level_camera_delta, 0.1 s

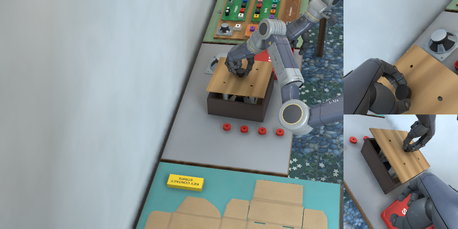R 329 1151 1535, 0 100 0, -98 0 -19, 15, tips 15 26 124, 15 69 125, 6 43 74, -10 40 66, -21 39 60. L 128 1151 1457, 0 100 0, 87 0 -49, 24, tips 15 -27 124, 24 -66 126, 5 -67 125, -10 -41 57, -22 -41 51. Base. Camera 1288, -7 67 74, 100 10 0

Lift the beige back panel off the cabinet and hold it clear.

R500500500500500500501t500500500i500499500m500500500r500500500l500500500 L500498500500500500485t502478493i498512497m500510496r500499499l500499499 B500500500
